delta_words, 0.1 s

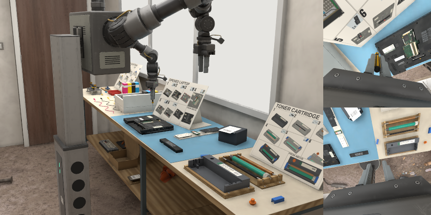R 195 216 1611, 0 100 0, 48 0 -88, 30. L -60 503 2319, 0 100 1, -29 1 -96, 14. Base. Camera 1457, 0 24 97, 100 0 0

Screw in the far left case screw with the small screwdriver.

R away 1 L left 1 down 3 cw 29 close 14 B500500500
